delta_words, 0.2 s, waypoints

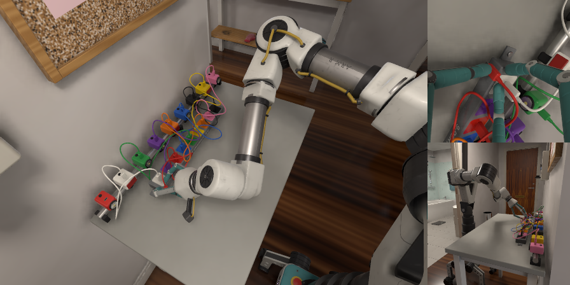R -179 650 342, -60 73 33, -64 -69 35, 21, tips 0 -17 200, 14 8 199, -15 9 199. Base. Camera 681, -3 79 62, 100 4 0

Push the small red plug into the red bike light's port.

R left 7 up 1 away 2 tipnear 1 tipright 2 close 15t500506499i500500500m502497500 B500500500
